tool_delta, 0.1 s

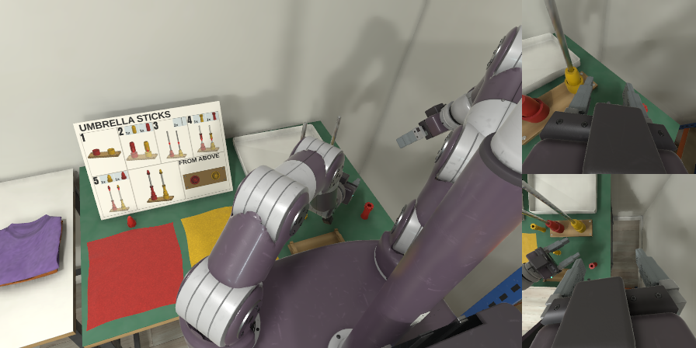R 465 629 742, -24 87 43, 87 0 49, 94. L 306 795 725, 50 41 76, 83 1 -55, 56. Base. Camera 1680, 4 74 68, 100 -5 0

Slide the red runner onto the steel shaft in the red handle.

R500500500 L483538491493482503500 B500500500
